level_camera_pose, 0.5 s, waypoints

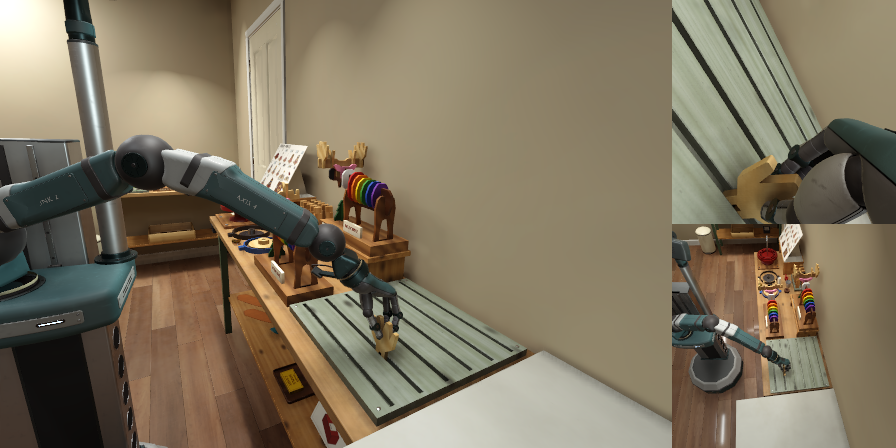R 114 403 612, 16 94 -31, 88 0 48, 5, tips 15 37 124, 24 56 126, 6 56 125. Base. Camera 1254, 1 26 97, 100 -3 0
R528601403516594469588500548005t500500500i500500500m500500500 B500500500

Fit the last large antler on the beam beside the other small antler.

R528594403516594469588501548000t501510497i499495498m500496498
